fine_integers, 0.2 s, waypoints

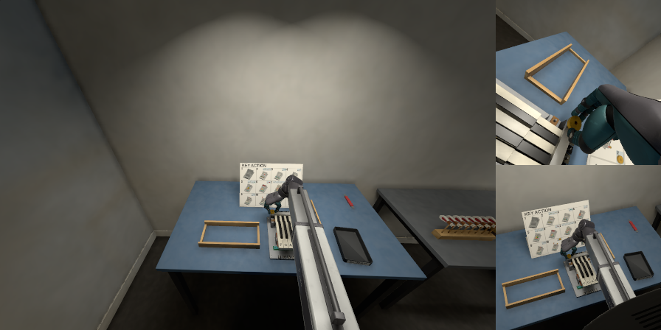R 699 49 114, 1 -8 -100, 4 100 -8, 19, tips 15 29 122, 23 64 123, 6 62 123, -8 28 64, -17 31 57. Base. Camera 43 174 872, 83 2 -56, 3 -100 0
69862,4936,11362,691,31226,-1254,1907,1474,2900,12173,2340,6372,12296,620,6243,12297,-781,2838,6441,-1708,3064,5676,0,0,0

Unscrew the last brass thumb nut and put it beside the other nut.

69836,4854,11355,-6488,30548,-1211,447,1565,4981,11385,2155,5093,11965,573,5067,11790,-804,2858,6360,-1658,3066,5747,7,-16,-1
